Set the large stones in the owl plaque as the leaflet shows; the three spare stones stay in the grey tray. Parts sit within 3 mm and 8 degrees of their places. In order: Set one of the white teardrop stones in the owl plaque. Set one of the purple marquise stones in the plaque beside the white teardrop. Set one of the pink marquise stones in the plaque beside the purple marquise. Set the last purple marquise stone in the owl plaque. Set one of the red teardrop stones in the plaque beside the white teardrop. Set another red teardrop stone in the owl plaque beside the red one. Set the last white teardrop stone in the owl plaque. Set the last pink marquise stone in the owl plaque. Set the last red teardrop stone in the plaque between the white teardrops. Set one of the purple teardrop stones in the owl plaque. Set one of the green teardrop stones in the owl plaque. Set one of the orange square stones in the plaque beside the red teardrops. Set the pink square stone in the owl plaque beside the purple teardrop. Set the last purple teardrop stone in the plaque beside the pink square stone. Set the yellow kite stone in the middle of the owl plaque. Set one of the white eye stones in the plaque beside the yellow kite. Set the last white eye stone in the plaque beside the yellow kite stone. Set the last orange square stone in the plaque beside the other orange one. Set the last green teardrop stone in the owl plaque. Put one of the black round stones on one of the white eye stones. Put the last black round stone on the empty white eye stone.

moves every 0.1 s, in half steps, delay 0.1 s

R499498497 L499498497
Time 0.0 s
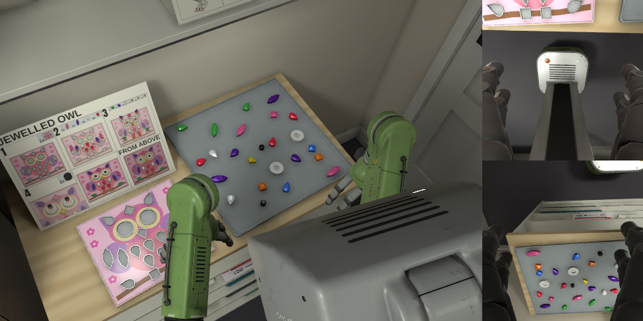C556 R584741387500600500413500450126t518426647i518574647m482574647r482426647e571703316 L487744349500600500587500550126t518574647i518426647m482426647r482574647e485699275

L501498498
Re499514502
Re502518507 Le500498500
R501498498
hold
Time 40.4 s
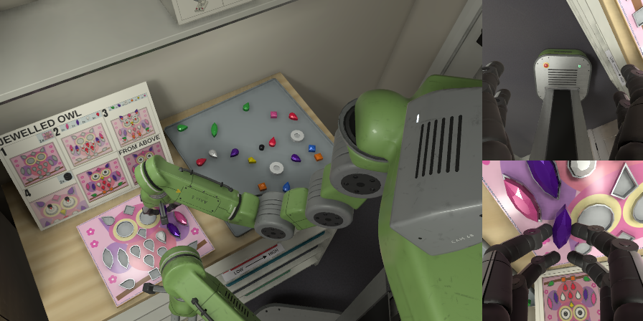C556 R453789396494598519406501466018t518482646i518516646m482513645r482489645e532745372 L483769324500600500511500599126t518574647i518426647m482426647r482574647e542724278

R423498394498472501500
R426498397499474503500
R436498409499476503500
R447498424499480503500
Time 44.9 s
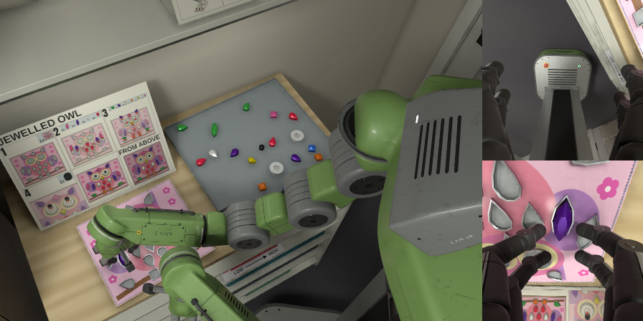C556 R433790369488598516420500440033t518474647i518523647m482523647r482477646e518739364 L483769324500600500511500599126t518574647i518426647m482426647r482574647e542724278

R553492555499462496500
R571500572497448497500
R583500583497438497500
R588500588499434496500
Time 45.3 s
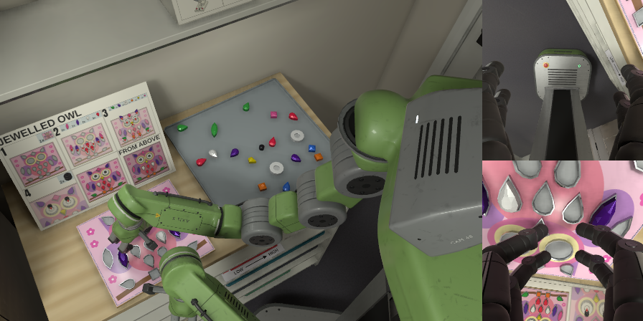C556 R445789381485598510442499419030t518477647i518523647m482523646r482477646e532745370 L483769324500600500511500599126t518574647i518426647m482426647r482574647e542724278

R588500588500434494500
R590502587500434494500
R590500587500434494500
R592500586501434496500
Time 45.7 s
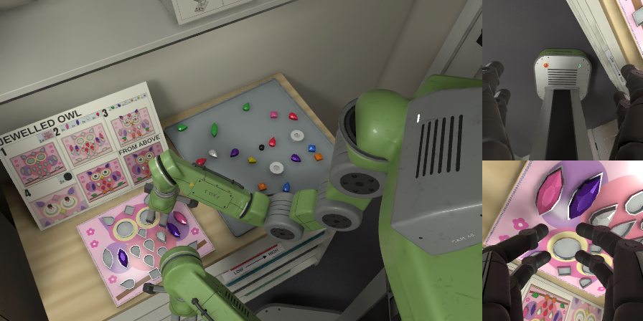C556 R464789399485599502487500401030t518477647i518523647m482523646r482477646e544748375 L483769324500600500511500599126t518574647i518426647m482426647r482574647e542724278

R592500586503434495500
R594502586502434493500
R596500587502434493500
R599500588505434494500
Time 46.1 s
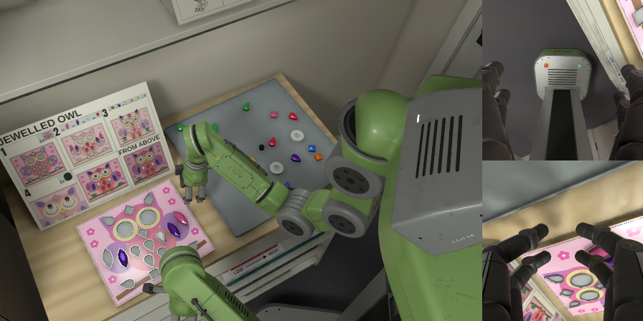C556 R483789417488599496534500406030t518477647i518523647m482523646r482477646e551746377 L483769324500600500511500599126t518574647i518426647m482426647r482574647e542724278

R599500588505432494500e512492519
R599500588505432494500
R599500588505434494500
R601500590505434494500
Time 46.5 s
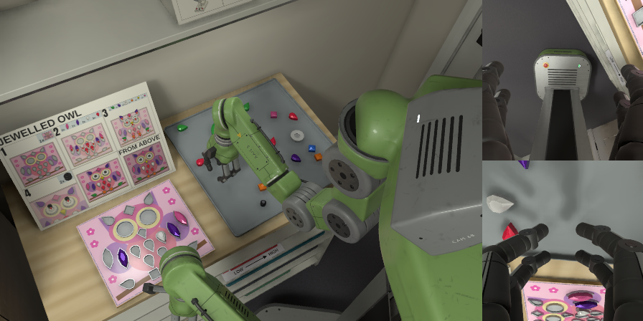C556 R503789436493600493574501433030t518477647i518523647m482523646r482477646e554744382 L483769324500600500511500599126t518574647i518426647m482426647r482574647e542724278

R604498591505434496500
R604498591506434498500
R604500591508434498500
R603498595508432498500
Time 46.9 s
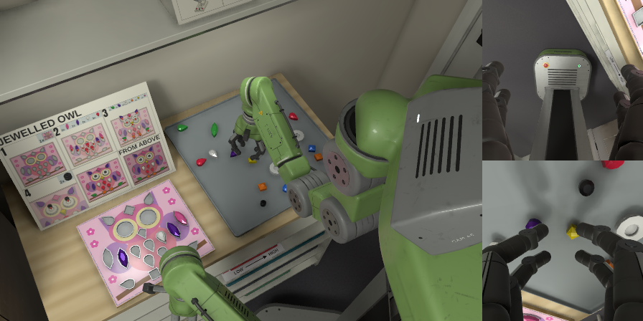C556 R525789455497600494597501475030t518477647i518523647m482523646r482477646e556740390 L483769324500600500511500599126t518574647i518426647m482426647r482574647e542724278

R603498595508432498500
R604498597508434498500
R603500594506436498500
R591502585506442500500
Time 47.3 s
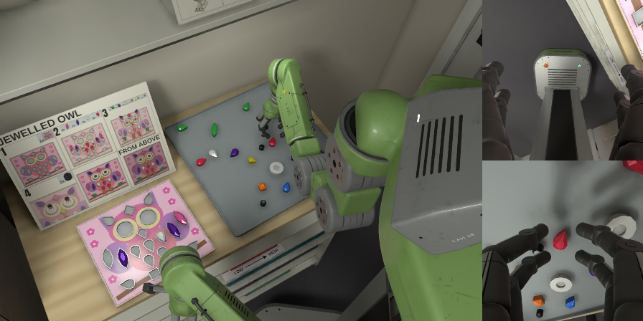C556 R546790475500600497597501523030t518477647i518523647m482523646r482477646e560734403 L483769324500600500511500599126t518574647i518426647m482426647r482574647e542724278

R576508568506452500500
R553512548504468501500
R532514530504480499500
R515510514
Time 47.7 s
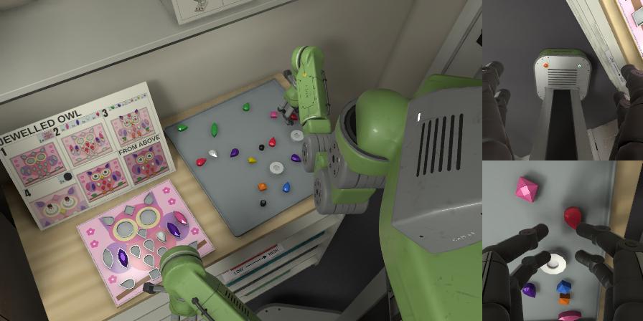C556 R560792488499600499586501551030t518477647i518523647m482523646r482477646e563731412 L483769324500600500511500599126t518574647i518426647m482426647r482574647e542724278

R505506503502496499500 L501500497
hold
hold
hold
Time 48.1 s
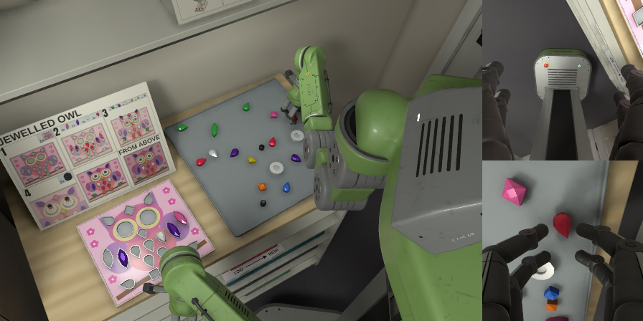C556 R561793490500600500584500554030t518477647i518523647m482523646r482477646e564731413 L483769324500600500511500599126t518574647i518426647m482426647r482574647e542724278

R502498499
R502500499
R499510498500502500500
R499522498500504500500
R501522497
R502514499
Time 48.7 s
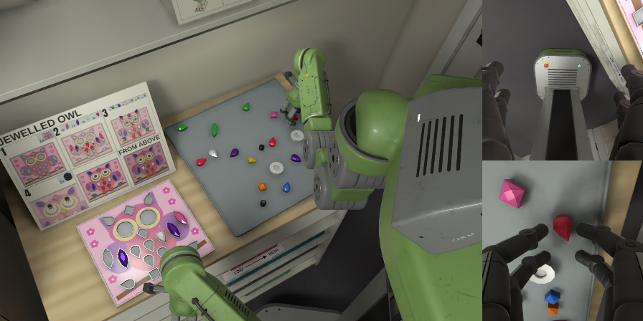C556 R561797490500600500585500553030t518477647i518523647m482523646r482477646e564732413 L483769324500600500511500599126t518574647i518426647m482426647r482574647e542724278

hold
R501500497
hold
hold
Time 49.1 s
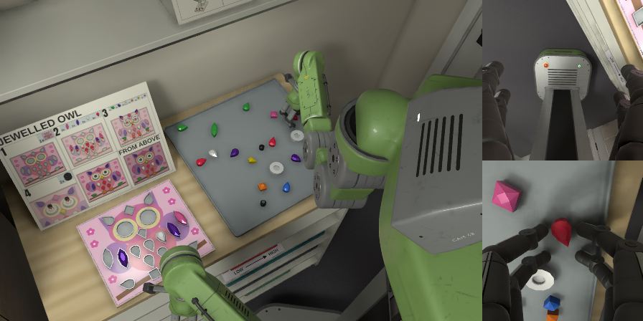C556 R561798490500600500585500553030t518477647i518523647m482523646r482477646e564732413 L483769324500600500511500599126t518574647i518426647m482426647r482574647e542724278

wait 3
R501498497
hold
hold
Rt500505500i500495500m500495500r500505500
R501498497
Rt500505500i500495500
Rt500505500i500495500m500495500r500505500
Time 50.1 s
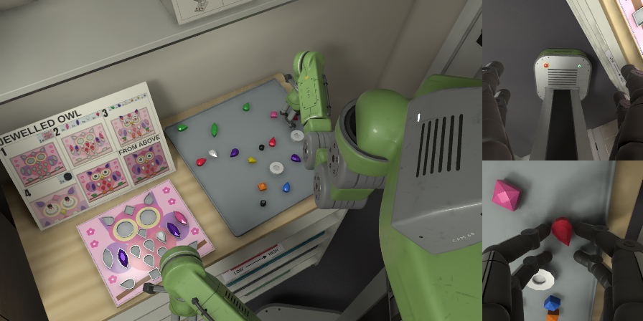C556 R561798490500600500585500553022t518481647i518519647m482519647r482481646e564732413 L483769324500600500511500599126t518574647i518426647m482426647r482574647e542724278

Rt500503499i500497499m500497499r500503499
Rt500503499i500495499m500496499r500504499
R501492497t500504499i500493498m500496499r500504499
R501480497t500504499i500494498
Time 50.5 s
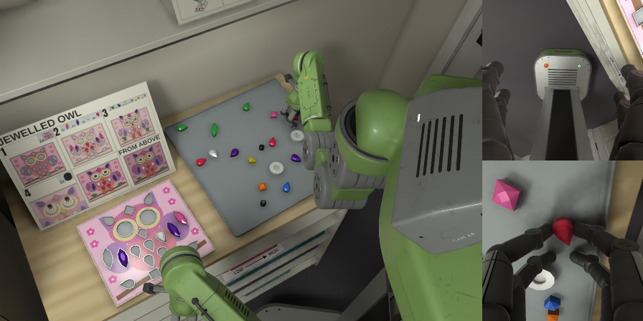C556 R561798490500600500585500553019t518483647i518518647m482515646r482485646e564732412 L483769324500600500511500599126t518574647i518426647m482426647r482574647e542724278

R496468495
R488464487
R473468473500502500500
R451476457500504500500
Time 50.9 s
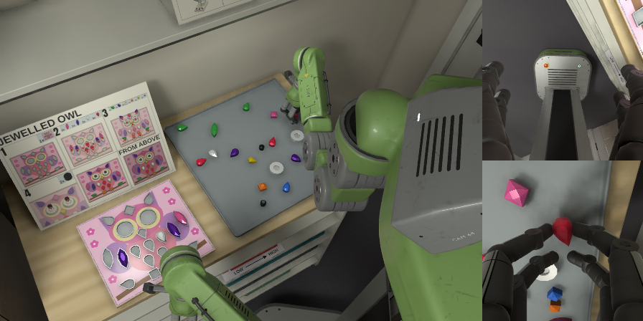C556 R559792488500600500585500553018t518483647i518517647m482513645r482487645e563732410 L483769324500600500511500599126t518574647i518426647m482426647r482574647e542724278

R431486440500506500500
R416494426500506500500
R409498415498506501500
R407500412498506501500
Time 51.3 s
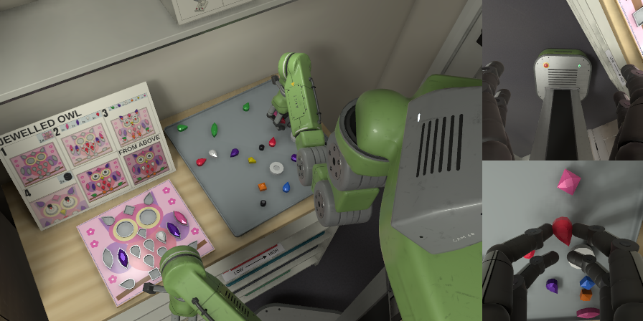C556 R544789475500600501587499549018t518483647i518517647m482513645r482487645e558736397 L483769324500600500511500599126t518574647i518426647m482426647r482574647e542724278

R409500409498506501500
R410500407499506503500
R411500404499508503500
R413500402498508501500
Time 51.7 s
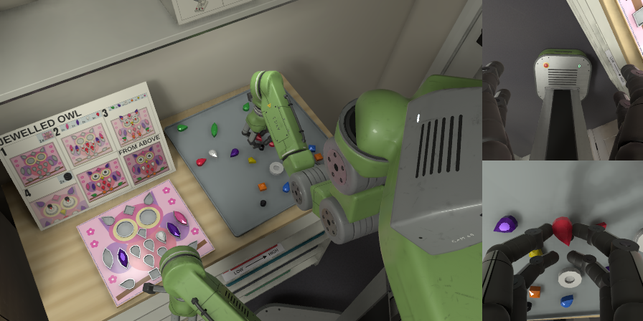C556 R524789456500600501589499545018t518483647i518517647m482513645r482487645e556739385 L483769324500600500511500599126t518574647i518426647m482426647r482574647e542724278

R414500401498506501500
R414500399499506503500
R418500398499508503500
R422500397498508501500
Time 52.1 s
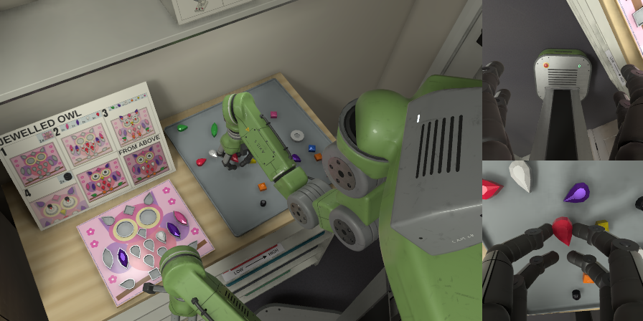C556 R506790435500600501592499540018t518483647i518517647m482513645r482487645e556741377 L483769324500600500511500599126t518574647i518426647m482426647r482574647e542724278

R423500394498506501500
R425500394499506503500
R426498391499506503500
R430498390498508501500
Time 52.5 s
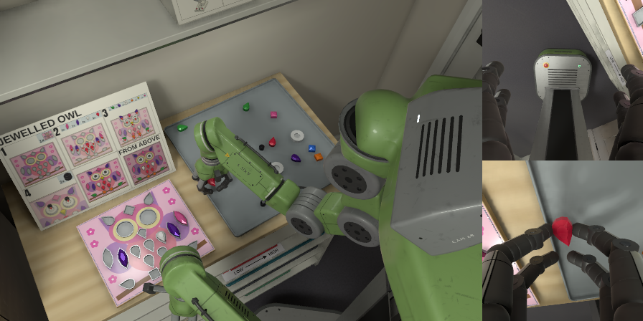C556 R490790414500600501593499536018t518483647i518517647m482513645r482487645e554742373 L483769324500600500511500599126t518574647i518426647m482426647r482574647e542724278

R429498388498508501500
R433500387499506503500
R436500388499506503500
R438500388496506501500
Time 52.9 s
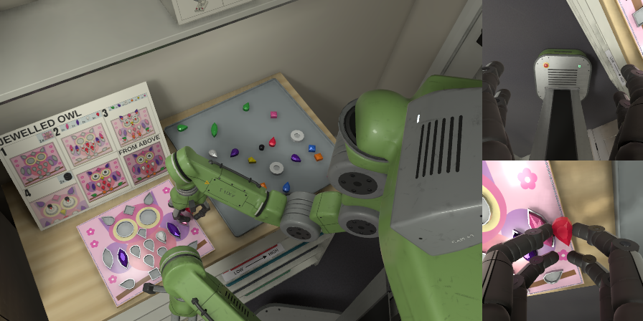C556 R475790390500600502595499531018t518483647i518517647m482513645r482487645e547743370 L483769324500600500511500599126t518574647i518426647m482426647r482574647e542724278

R443498392496506501500
R454498406499506503500
R465502429499504503500
R477506453
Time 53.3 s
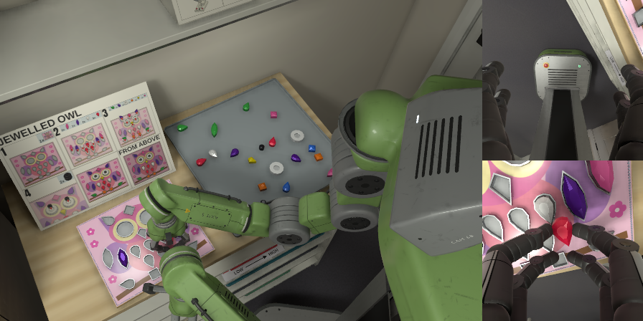C556 R464790370500600501596499527018t518483647i518517647m482513645r482487645e539742367 L483769324500600500511500599126t518574647i518426647m482426647r482574647e542724278

R490508474498502501500
R497508490
R499506498
hold
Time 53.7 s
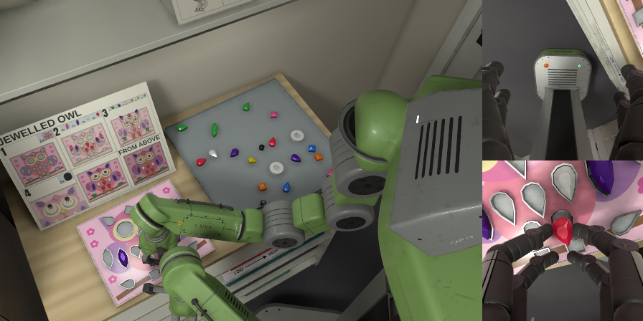C556 R462792365500600500597500526018t518483647i518517647m482513645r482487645e538742366 L483769324500600500511500599126t518574647i518426647m482426647r482574647e542724278

hold
R502500499
hold
hold
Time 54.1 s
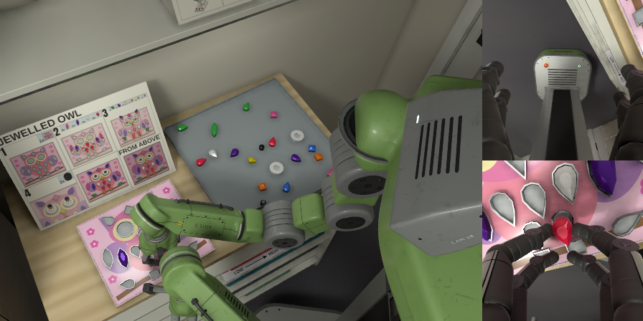C556 R462792365500600500597500526018t518483647i518517647m482513645r482487645e538742366 L483769324500600500511500599126t518574647i518426647m482426647r482574647e542724278

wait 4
R501498502
hold
hold
hold
R504508499
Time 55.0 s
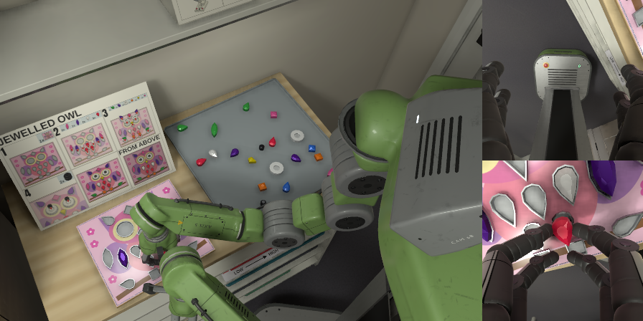C556 R461792365500600500597500526018t518483647i518517647m482513645r482487645e538742366 L483769324500600500511500599126t518574647i518426647m482426647r482574647e542724278

R504518499
R504518499
R502512499
R502506499
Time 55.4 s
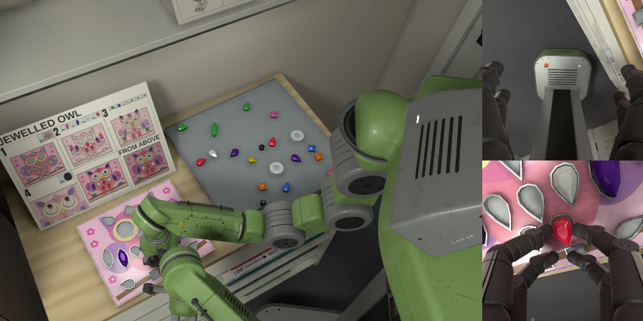C556 R462796365500600500597500526018t518483647i518517647m482513645r482487645e538743366 L483769324500600500511500599126t518574647i518426647m482426647r482574647e542724278

hold
hold
Rt500502499i500498499
Rt500500501i500499500
Rt500499500i500501500m500501500r500499500
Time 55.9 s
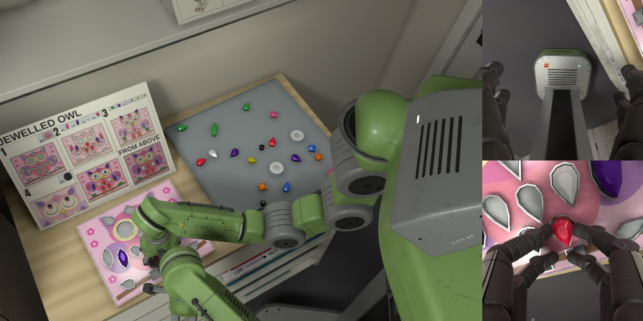C556 R462796365500600500597500526019t518483647i518518647m482513645r482487645e538743366 L483769324500600500511500599126t518574647i518426647m482426647r482574647e542724278

Rt500498500i500502500m500502500r500498500
Rt500498499i500502500m500503500r500497500
Rt500497500i500503500m500504500r500496500
Rt500495500i500504500m500507501r500493501
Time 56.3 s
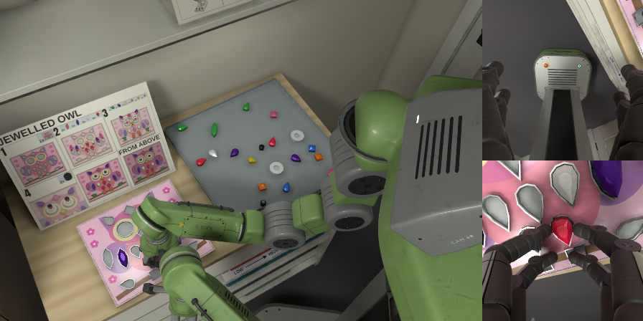C556 R462796365500600500597500526024t518480647i518520647m482515645r482485645e538744366 L483769324500600500511500599126t518574647i518426647m482426647r482574647e542724278

Rm500507501r500493501
Rm500506501r500494501
Rr500495501
R501492497r500495501
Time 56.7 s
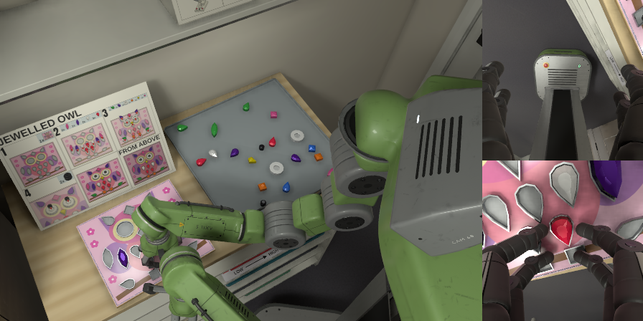C556 R462796365500600500597500526031t518476647i518523647m482522646r482481646e538743366 L483769324500600500511500599126t518574647i518426647m482426647r482574647e542724278

R501480497r500494501
R504472505500502500500m500501500r500496501
R511470515t500501500r500499500
R523476533500502500500r500501500
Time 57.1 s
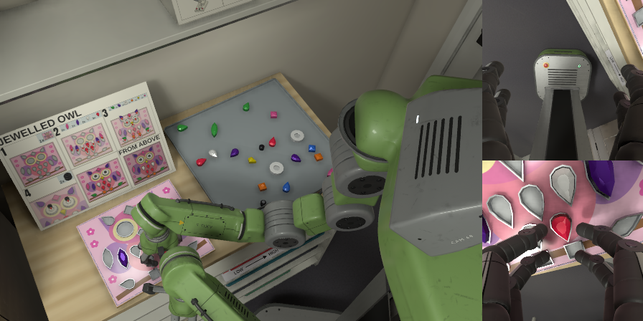C556 R463791366500600500597500525031t518476647i518523647m482523646r482475647e539742366 L483769324500600500511500599126t518574647i518426647m482426647r482574647e542724278

R538488555500502500500
R556496579500504500500
R568500598
R575500606502504499500
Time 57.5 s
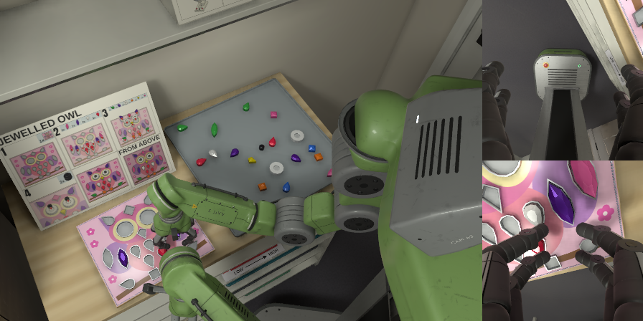C556 R473790382499600500597501523030t518477647i518523647m482523646r482476647e548743369 L483769324500600500511500599126t518574647i518426647m482426647r482574647e542724278

R580500607502506499500
R582500606501506497500
R584500608501506497500
R583500606
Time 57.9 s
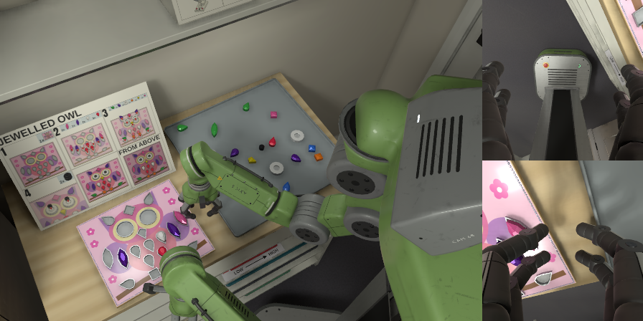C556 R490790405499600499598501519030t518477647i518523647m482523646r482476647e557743371 L483769324500600500511500599126t518574647i518426647m482426647r482574647e542724278

R585500605502504499500
R587498605502506499500
R591500602501506497500
R591500602503506497500
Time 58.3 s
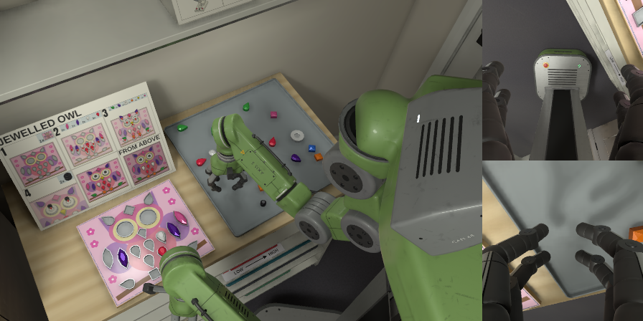C556 R508790427499600499599501515030t518477647i518523647m482523646r482476647e560742372 L483769324500600500511500599126t518574647i518426647m482426647r482574647e542724278

R592498601
R594498598502504499500
R594498598502506499500
R589502590
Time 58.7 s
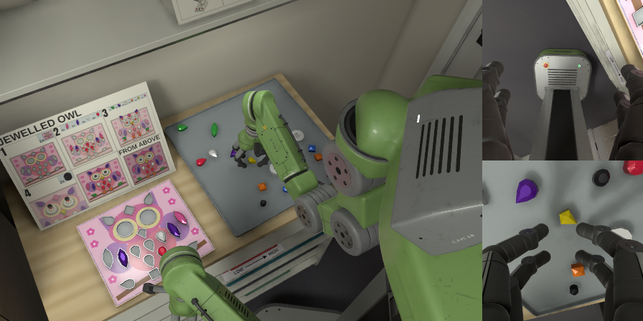C556 R527790447499600499599501512030t518477647i518523647m482523646r482476647e559740379 L483769324500600500511500599126t518574647i518426647m482426647r482574647e542724278

R578508576501504497500
R560512557
R539512536504502499500
R522512518
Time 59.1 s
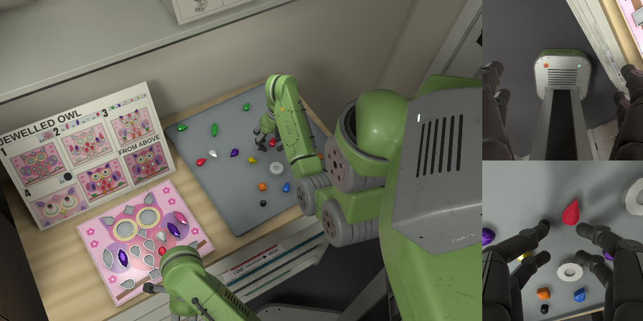C556 R540792460499600499600501510030t518477647i518523647m482523646r482476647e560740386 L483769324500600500511500599126t518574647i518426647m482426647r482574647e542724278

R509508508
hold
hold
hold
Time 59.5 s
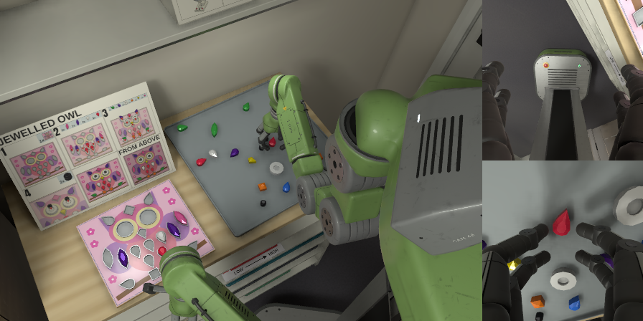C556 R541794461500600500600500510030t518477647i518523647m482523646r482476647e560740387 L483769324500600500511500599126t518574647i518426647m482426647r482574647e542724278

hold
hold
R503498495
hold
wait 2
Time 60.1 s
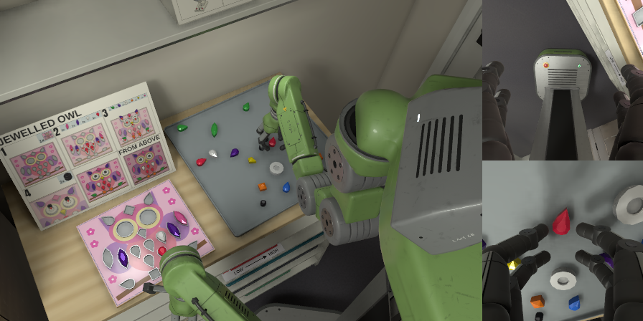C556 R541794461500600501600500510030t518477647i518523647m482523646r482476647e560740386 L483769324500600500511500599126t518574647i518426647m482426647r482574647e542724278

R500510500500502500500
R498520501500504500500
R498520501
R501514497
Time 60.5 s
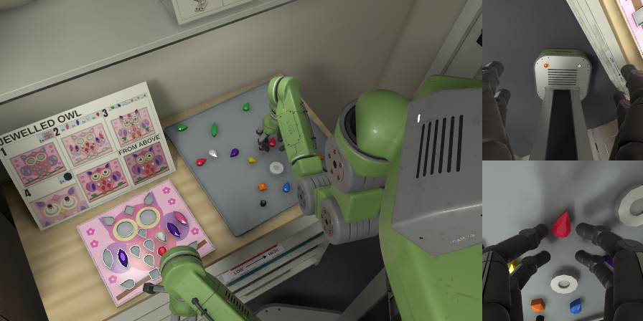C556 R541797461500600500600500508030t518477647i518523647m482523646r482476647e560741387 L483769324500600500511500599126t518574647i518426647m482426647r482574647e542724278

R501506497
hold
hold
hold
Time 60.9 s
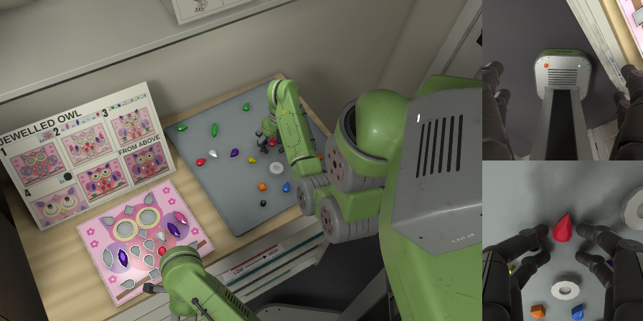C556 R540798461500600500600500508030t518477647i518523647m482523646r482476647e560742387 L483769324500600500511500599126t518574647i518426647m482426647r482574647e542724278

Rt500506500i500495500m500495500r500505500
hold
Rt500506500i500495500r500505500
Rt500504500i500495500m500495500r500505500
Rt500502499i500497499m500498499r500502499
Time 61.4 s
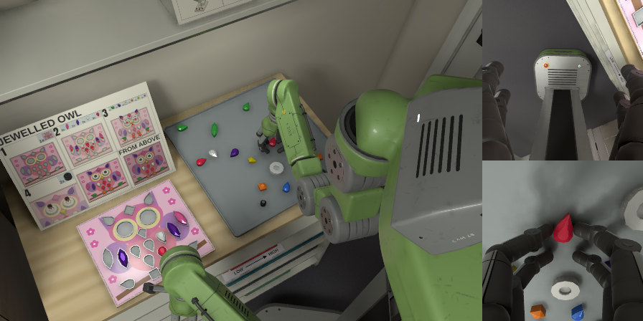C556 R540798461500600500600500508020t518483647i518519647m482519646r482481647e560742387 L483769324500600500511500599126t518574647i518426647m482426647r482574647e542724278

Rt500503499i500495499m500497499r500503499
R501492497t500505498i500494498m500496499r500504499
R501480497
R498470492500502500500
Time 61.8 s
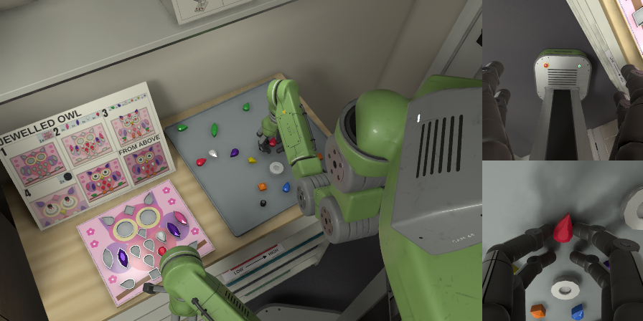C556 R540797461500600500600500508018t518484647i518518647m482515646r482485646e560741387 L483769324500600500511500599126t518574647i518426647m482426647r482574647e542724278

R489464485500508500500
R473468469500520500500
R453476450500532500500e496510474 Le500498500
R434488429498544501500
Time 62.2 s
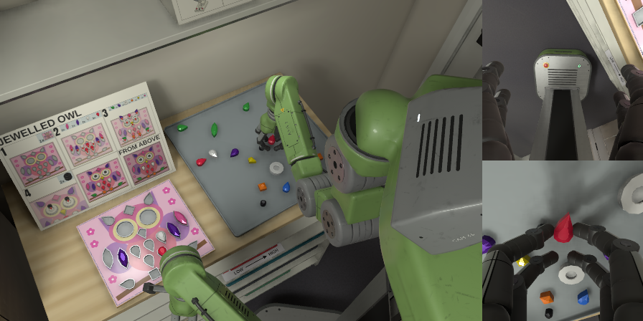C556 R536791457500600501600500498018t518484647i518518647m482513645r482487646e559741383 L483769324500600500511500599126t518574647i518426647m482426647r482574647e542724278

R419494414498556501500
R410498407498564501500
R407500403498566501500
R407500403498566501500
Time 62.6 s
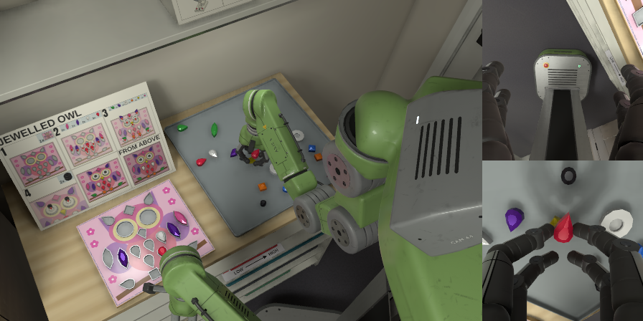C556 R519789439500600501591500458018t518484647i518518647m482513645r482487646e559744375 L483769324500600500511500599126t518574647i518426647m482426647r482574647e542724278

R407500403499566503500
R410500407499564503500
R410498407499564503500
R410498407499566503500
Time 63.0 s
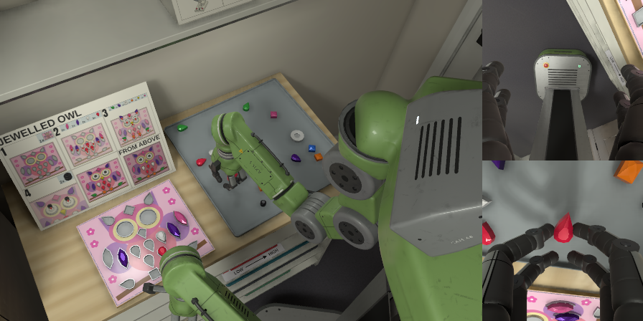C556 R499790420501600501562500421018t518484647i518518647m482513645r482487646e557747373 L483769324500600500511500599126t518574647i518426647m482426647r482574647e542724278

R410498407497566503500
R411498409497566503500
R413498410498566501500
R413498410498566501500
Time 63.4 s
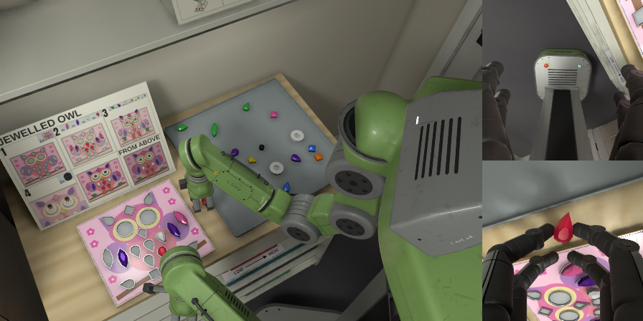C556 R480790401500600501518501402018t518484647i518518647m482513645r482487646e547748373 L483769324500600500511500599126t518574647i518426647m482426647r482574647e542724278

R415498409499566503500
R417498409499566503500
R419498408499564503500
R426498416499560503500
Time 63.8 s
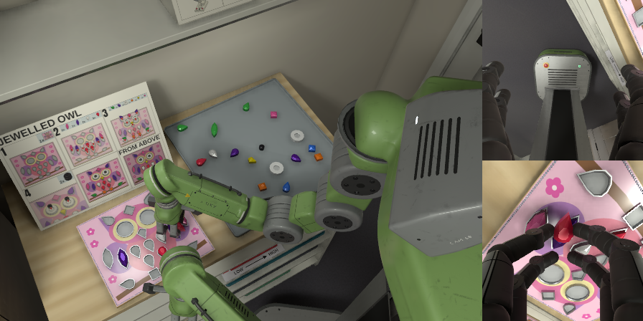C556 R463790382501600501471501404018t518484647i518518647m482513645r482487646e534747370 L483769324500600500511500599126t518574647i518426647m482426647r482574647e542724278

R436498428499552503500
R451498444499540503500
R470502463499526503500
R485506479499514503500
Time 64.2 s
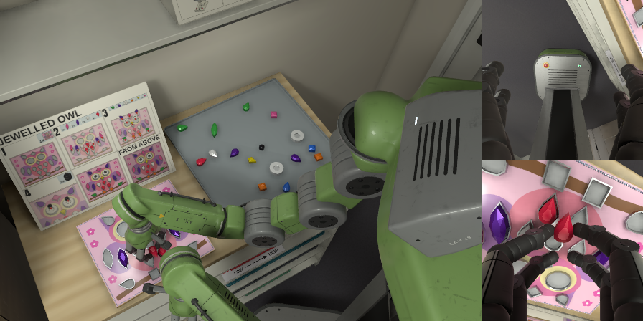C556 R450790368501600501440501420018t518484647i518518647m482513645r482487646e525744367 L483769324500600500511500599126t518574647i518426647m482426647r482574647e542724278

R493508492
R500508500
R503504501
hold
